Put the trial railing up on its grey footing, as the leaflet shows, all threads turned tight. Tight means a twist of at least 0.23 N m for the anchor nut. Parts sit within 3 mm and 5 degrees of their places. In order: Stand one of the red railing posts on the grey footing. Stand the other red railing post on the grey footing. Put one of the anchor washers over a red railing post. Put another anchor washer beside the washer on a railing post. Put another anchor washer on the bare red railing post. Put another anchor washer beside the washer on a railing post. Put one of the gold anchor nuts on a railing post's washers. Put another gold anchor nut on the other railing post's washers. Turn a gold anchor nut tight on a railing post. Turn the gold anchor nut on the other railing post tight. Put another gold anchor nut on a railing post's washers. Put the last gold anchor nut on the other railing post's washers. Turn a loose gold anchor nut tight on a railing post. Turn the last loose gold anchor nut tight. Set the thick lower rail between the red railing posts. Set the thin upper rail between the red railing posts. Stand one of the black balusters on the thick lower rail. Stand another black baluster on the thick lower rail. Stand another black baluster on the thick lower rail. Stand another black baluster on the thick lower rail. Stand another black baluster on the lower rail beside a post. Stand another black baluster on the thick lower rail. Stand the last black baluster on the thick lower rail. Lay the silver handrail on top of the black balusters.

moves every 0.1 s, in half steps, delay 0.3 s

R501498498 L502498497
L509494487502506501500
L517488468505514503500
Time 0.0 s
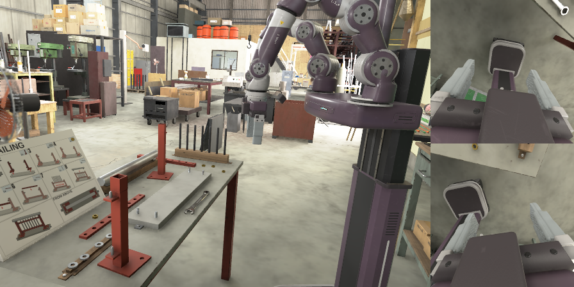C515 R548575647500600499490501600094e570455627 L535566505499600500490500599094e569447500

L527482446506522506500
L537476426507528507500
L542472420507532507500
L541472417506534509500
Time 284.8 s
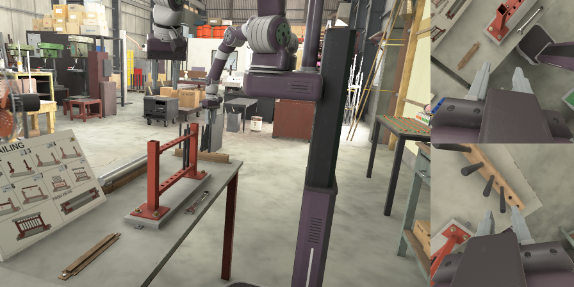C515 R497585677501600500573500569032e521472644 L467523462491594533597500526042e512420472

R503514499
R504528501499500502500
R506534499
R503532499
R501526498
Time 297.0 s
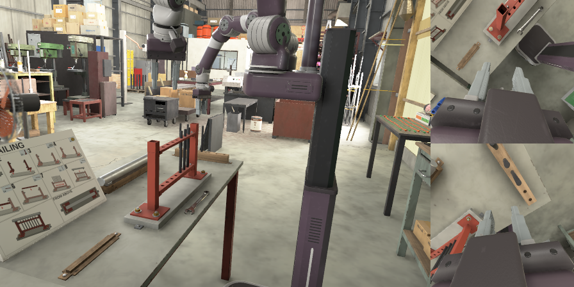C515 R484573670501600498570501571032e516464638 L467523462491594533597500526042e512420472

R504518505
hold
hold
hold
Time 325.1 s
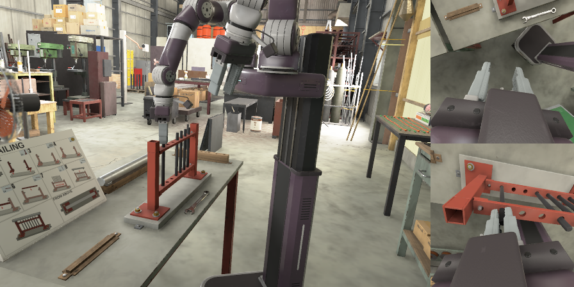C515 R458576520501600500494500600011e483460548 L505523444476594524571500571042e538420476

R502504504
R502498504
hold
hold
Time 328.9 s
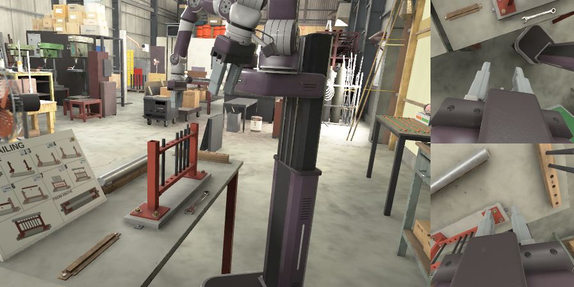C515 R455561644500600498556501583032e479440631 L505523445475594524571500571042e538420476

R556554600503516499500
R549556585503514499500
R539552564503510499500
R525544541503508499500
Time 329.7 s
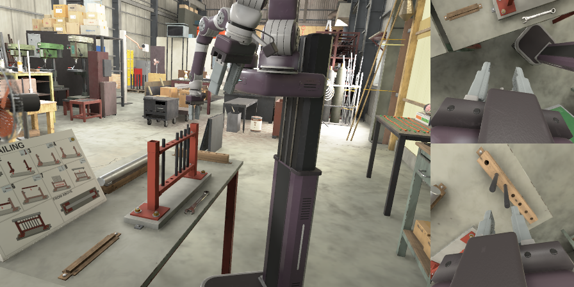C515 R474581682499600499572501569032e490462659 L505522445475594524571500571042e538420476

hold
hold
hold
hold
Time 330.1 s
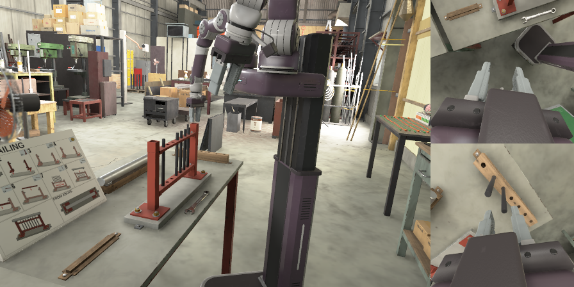C515 R474584683500600500573500568032e490464660 L505522445476594524571500571042e538420476

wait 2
R505514496
R509530497
R508534498
R504534498
R501528498501500498500
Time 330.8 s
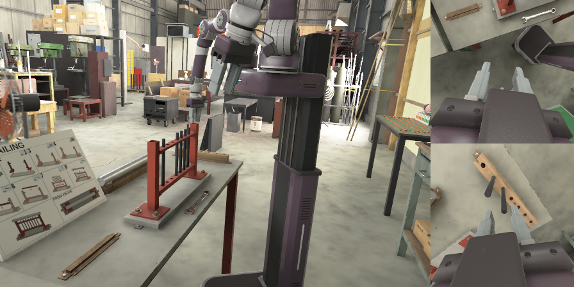C515 R475585683500600500573500569032e490465660 L505522445476594524571500571042e538420476

R501520498
R501508498
hold
R503498499
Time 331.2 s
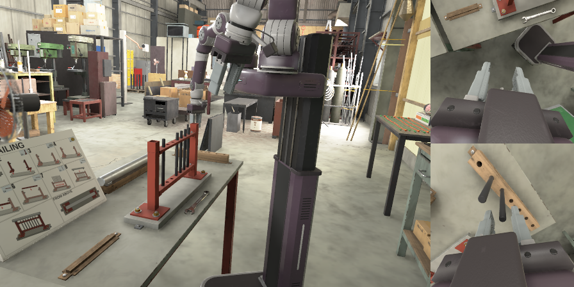C515 R476593683500600500573500569032e489472662 L505522445475594524571500571042e538420476

R502498501500500500468
hold
hold
hold
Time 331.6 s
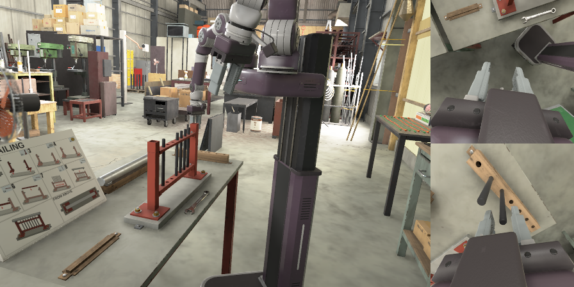C515 R476595683501600500573500569032e489473662 L505522445476594524571500571042e538420476

hold
hold
R501470498
R501438496
R497414479500496500500
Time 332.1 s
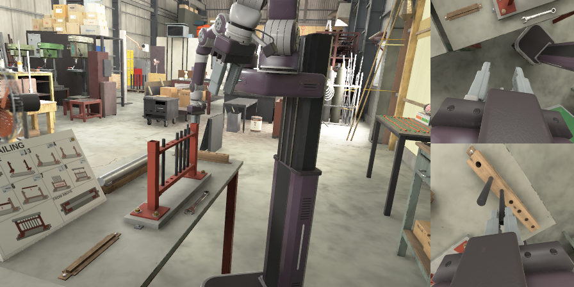C515 R476595683501600500573500569011e489473662 L505522445476594524571500571042e538420476

R494404455499492502500
R489404430497490501500
R486408416498486499500
R486412409498484499500
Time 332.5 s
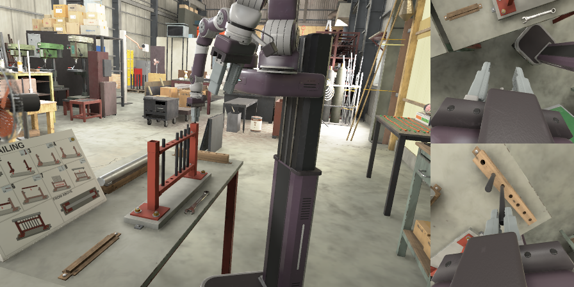C515 R475581680500600501571499570011e490462659 L505522445476594524571500571042e538420476

R485412411497486501500
R485412411497486501500
R486410409498484499500
R486410409498484499500
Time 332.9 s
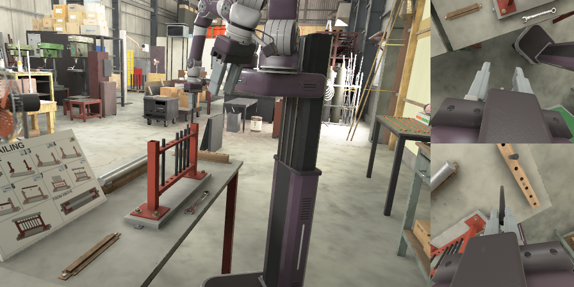C515 R472561662500600501564499577011e490442645 L505523445476594524571500571042e538420476

R485412411497484501500
R485412411497484501500
R486412409497484501500
R485416408497484501500
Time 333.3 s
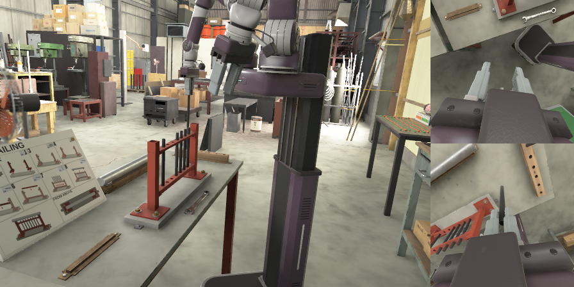C515 R469541642500600501554499584011e494424626 L505523445476594524571500571042e538420476

R483420402497484501500
R483436395497482501500e534470456 Le500502500
R482454387497480501500
R479476380497480501500
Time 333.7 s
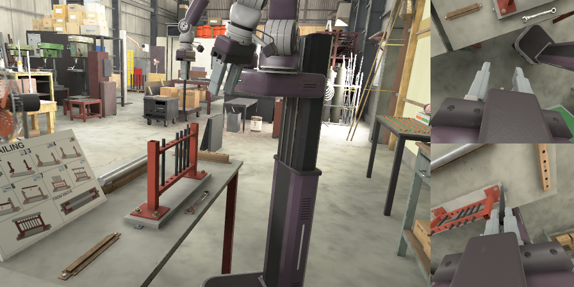C515 R465523622500600501544499590011e505413610 L505523445476594524571500571042e538420476

R477496376497480501500
R480512376497478501500
R481522377497478501500
R481526377497480501500
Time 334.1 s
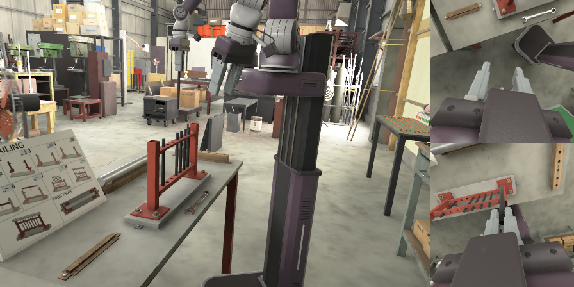C515 R461515597500600502530498595011e510409601 L505523445476594524571500571042e538420476

R481528377497480501500
R483528378496480499500
R486528377496478499500
R495528379496480502500
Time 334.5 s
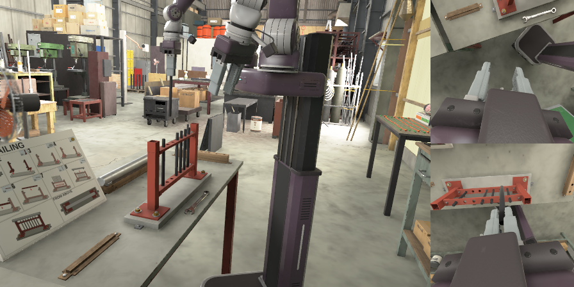C515 R456520570499600502515498599011e502412590 L505523445476594524571500571042e538420476

R506528384498484503500
R528526401497488501500
R546522427497492501500
R541522457
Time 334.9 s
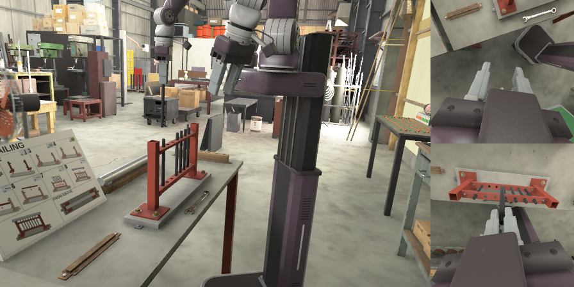C515 R454526543499600502500498600011e494420575 L505523444476594524571500571042e538420476

R526522479
R512514493
hold
hold
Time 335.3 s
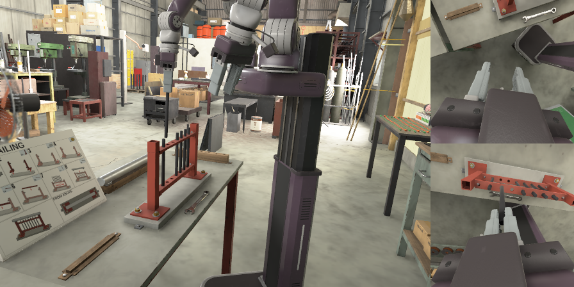C515 R460531529498600502495498600011e495425564 L505523444476594524571500571042e538420477

hold
hold
hold
R504496505
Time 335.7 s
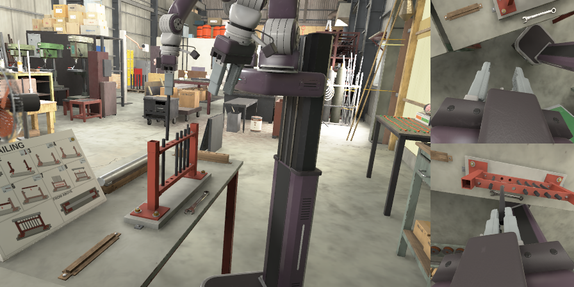C515 R461534528499600501495499600011e494427563 L505523445476594524571500571042e538420477

hold
hold
hold
R501506506498500499500
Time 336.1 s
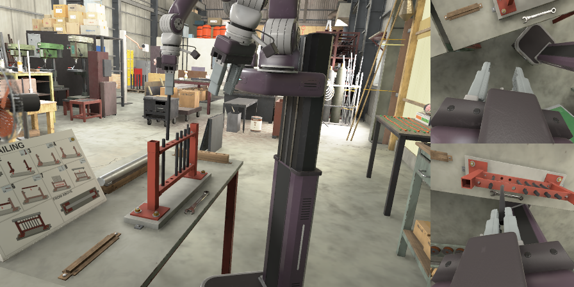C515 R462533528499600501495499600011e495426563 L505523444476594524571500571042e538420476

R502514508498500496500
R503514507
R501512506
R502512504
R502512504
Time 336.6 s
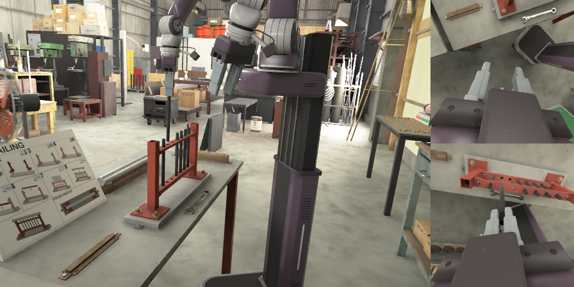C515 R462535529500600500495500600011e494427563 L505523444476594524571500571042e538420476

R502520504
R502532504
R503552502
R503568502
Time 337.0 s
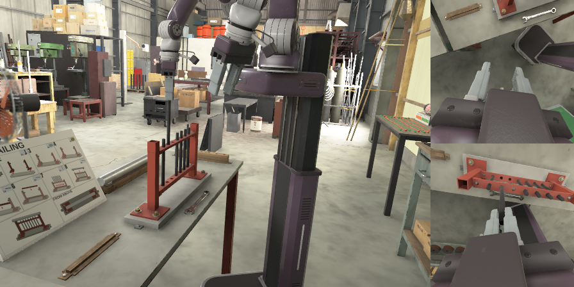C515 R462538529500600500495500600011e492429562 L505523445476594524571500571042e538420476

R502576504498500499500
R502576504
R502574504
R502568504
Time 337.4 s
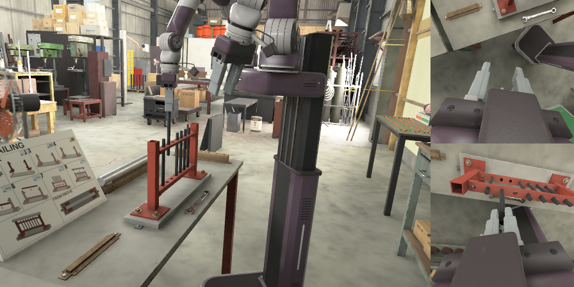C515 R462550529501600500495500600011e489436558 L505523445475594524571500571042e538420477

R504552505
R502534504
R502516504
hold
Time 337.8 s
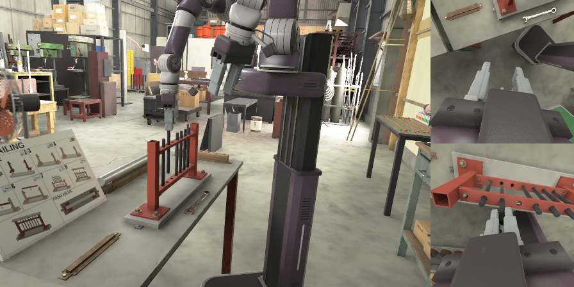C515 R462565529501600500495500600011e484449553 L505523444476594524571500571042e538420477

hold
hold
R502500504502500501500
R501504503
R501508503
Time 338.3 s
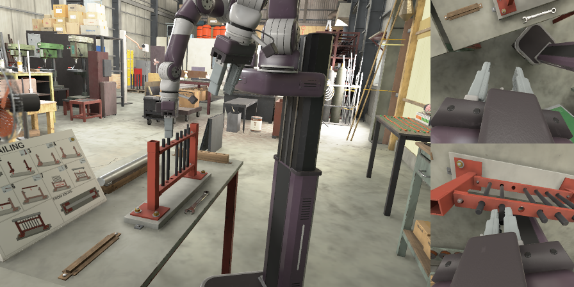C515 R462572529501600499495501600011e483453552 L505523444476594524571500571042e538420477

R501508503
R502506501
R502506501
R501506503
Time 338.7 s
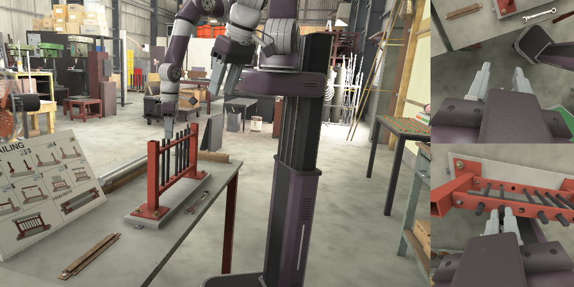C515 R462573529500600500495500600011e482454552 L505523444476594524571500571042e538420477

R502506504
R503506502
R502506501
R501506503503500499500
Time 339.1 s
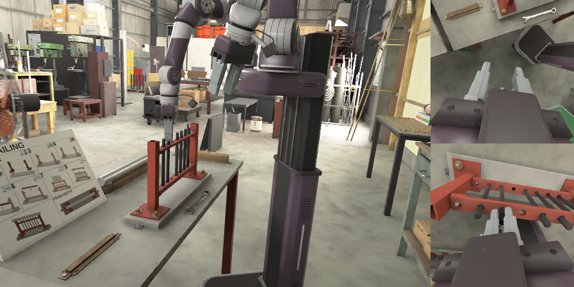C515 R462575529500600500495500600011e482456551 L505523445476594524571500571042e538420477

R501506503
R501498503500500500500
R502498504
hold
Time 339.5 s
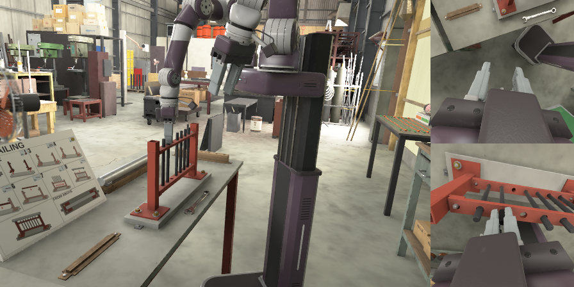C515 R461577529501600501495499600011e482458550 L505523445476594524571500571042e538420477

hold
hold
hold
R502498504500500500513
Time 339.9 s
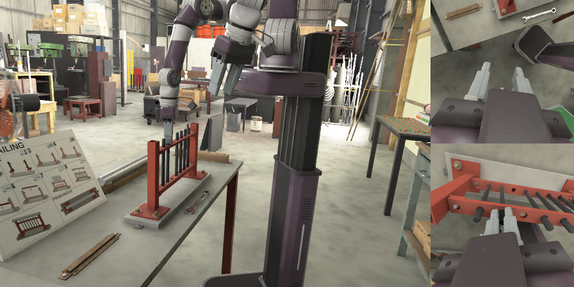C515 R461577529501600501495499600011e482458550 L505523445476594524571500571042e538420477

hold
R502498504
hold
hold
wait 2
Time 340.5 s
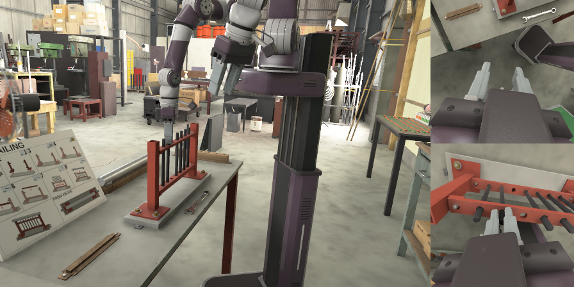C515 R461577529500600500495500600016e482458551 L505523444476594524571500571042e538420477

hold
R502470501
R499444509500502500508
R483442544500508500500
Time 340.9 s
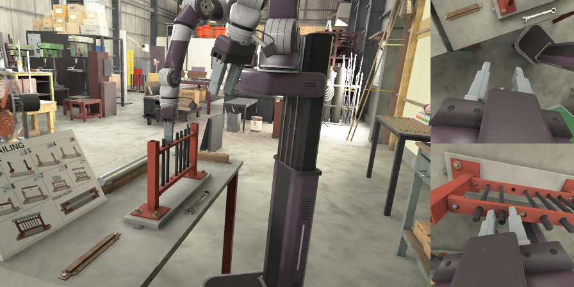C515 R462577529501600501495499600024e482458551 L505523445476594524571500571042e538420477

R467452582500512500500
R458462602500514500500
R456470613500518500500
R459476615502518501500
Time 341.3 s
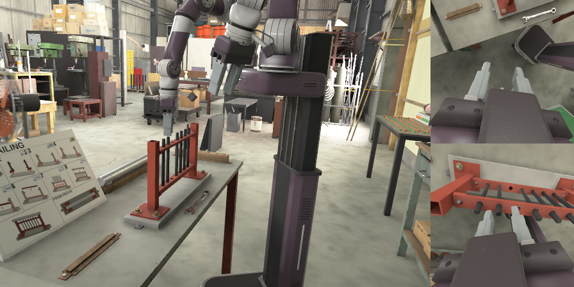C515 R460568533500600501497499600032e482450555 L505523444475594524571500571042e538420477

R464478615502518501500
R473482619503518499500
R480486624503518499500
R486490625502520501500
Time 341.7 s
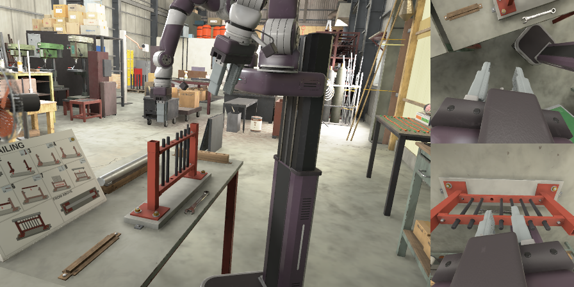C515 R452562553500600499508501600032e476442571 L505523445476594524571500571042e538420476

R493494625502520501500
R499496624503520499500
R503498625503518499500
R503498625503518499500
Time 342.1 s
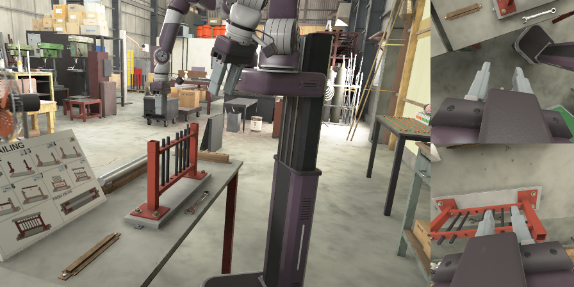C515 R446559582500600499524501597032e472438589 L505523444475594525571500571042e538420476

R505498626504520501500
R505500626503520502500
R506502624502520501500
R511506623503520499500
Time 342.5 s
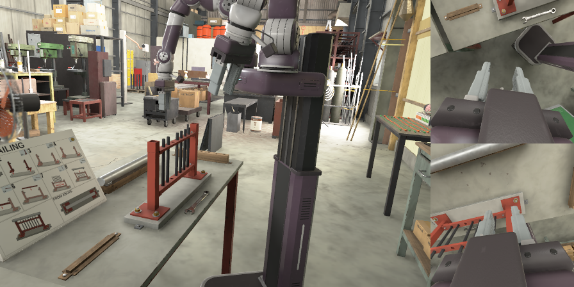C515 R445558608501600499538501593032e472437607 L505523445475594524571500571042e538421476

R517512622503518499500
R524522619503518499500
R530528617503518499500
R539536610503518499500
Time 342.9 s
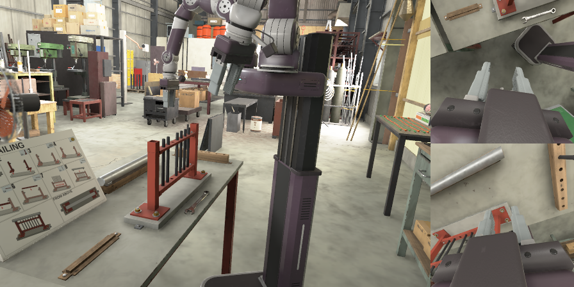C515 R447559635500600499551501586032e474439624 L505523445475594524571500571042e538421476

R544544604503518499500
R546550603502516501500
R546552596502514501500
R540554580503514499500
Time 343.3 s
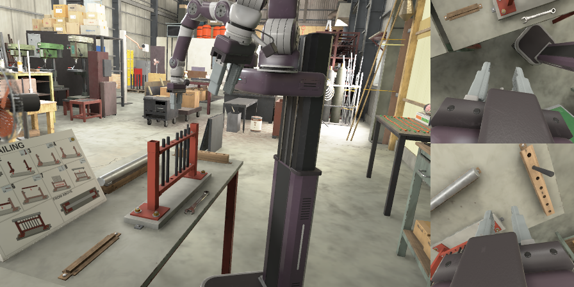C515 R453565660500600499562501578032e478447641 L505522445475594524571500571042e538421476

R533552563504512501500
R521542541
R511532519503502499500
R506518506
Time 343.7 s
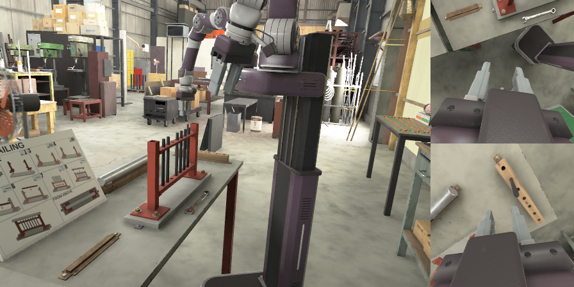C515 R462577681500600498571501571032e483460656 L505522445475594524571500571042e538421476

hold
hold
hold
hold
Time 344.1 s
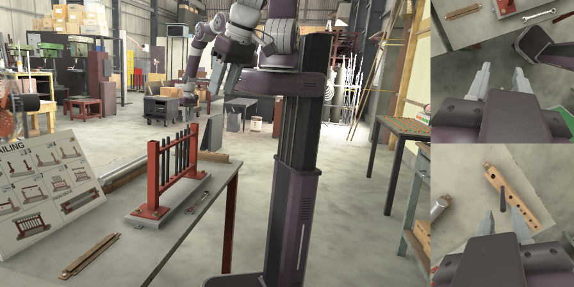C515 R465585686500600499573500568032e485467660 L505522445476594524571500571042e538420476

hold
R501498498
R501498496
hold
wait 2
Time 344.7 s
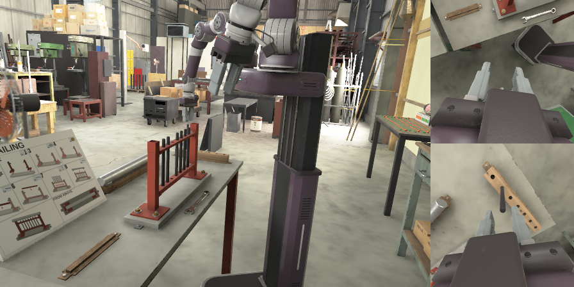C515 R465585686500600500573500568032e485467660 L505522445476594524571500571042e538420476

R503514499
R504528501
R503534502
R503532499
